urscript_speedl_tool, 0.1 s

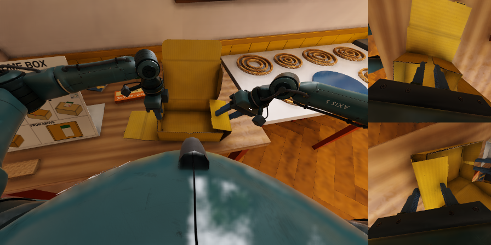R 155 407 325, -55 82 17, -83 -55 -8, 52. L -98 411 337, 1 100 1, 2 -1 100, 23. Base. Head 3 55. Camera 489, 0 81 58, 100 0 0

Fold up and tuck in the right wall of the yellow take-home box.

speedl(in_tool([0.005, 0.011, 0.033, 0.00, -0.12, -0.06]), a=5) # right
rq_move(140) # right
speedl(in_tool([0.000, 0.000, 0.000, 0.00, 0.00, 0.00]), a=5) # left
rq_move(199) # left
set_base([0.000, 0.000, 0.00])
set_head([0.00, 0.00])
